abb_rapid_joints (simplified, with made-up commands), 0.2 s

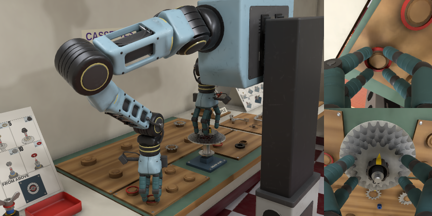R joints 67 31 -105 137 56 -87 14, 233 -59 136, 0 0 -100, -11 99 0, 64, tips 19 -40 131, 19 40 131, -19 40 131, -19 -40 131. L joints 56 79 -122 135 -152 56 25, 198 271 26, 0 0 -100, 58 -82 0, 14, tips 20 14 131, 19 -16 131, -19 -14 131, -19 15 131. Torso joints 864. Base. Camera -427 887 530, 66 -71 -27, -74 -67 -4
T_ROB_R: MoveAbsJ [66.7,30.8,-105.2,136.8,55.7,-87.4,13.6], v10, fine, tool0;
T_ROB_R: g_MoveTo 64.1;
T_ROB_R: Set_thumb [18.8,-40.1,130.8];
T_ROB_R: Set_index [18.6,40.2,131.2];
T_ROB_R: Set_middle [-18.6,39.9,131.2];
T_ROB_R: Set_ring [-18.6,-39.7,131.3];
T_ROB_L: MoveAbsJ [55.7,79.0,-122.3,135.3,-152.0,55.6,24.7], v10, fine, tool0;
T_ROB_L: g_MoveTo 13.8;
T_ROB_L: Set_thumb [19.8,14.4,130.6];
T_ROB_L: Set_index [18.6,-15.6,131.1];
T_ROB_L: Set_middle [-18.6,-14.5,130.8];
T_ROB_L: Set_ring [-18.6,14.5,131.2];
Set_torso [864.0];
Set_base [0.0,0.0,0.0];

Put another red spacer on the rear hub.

T_ROB_R: MoveAbsJ [68.8,31.4,-101.8,139.6,60.2,-89.8,14.2], v80, fine, tool0;
T_ROB_R: g_MoveTo 56.9;
T_ROB_R: Set_thumb [18.8,-34.1,130.8];
T_ROB_R: Set_index [18.6,34.2,131.2];
T_ROB_R: Set_middle [-18.6,33.9,131.2];
T_ROB_R: Set_ring [-18.6,-33.7,131.3];
T_ROB_L: MoveAbsJ [55.9,79.6,-122.2,135.9,-151.7,55.9,24.4], v20, fine, tool0;
T_ROB_L: g_MoveTo 0.0;
T_ROB_L: Set_thumb [18.7,7.4,127.9];
T_ROB_L: Set_index [18.6,-1.7,125.6];
T_ROB_L: Set_middle [-18.6,-1.2,125.2];
T_ROB_L: Set_ring [-18.6,0.8,125.5];
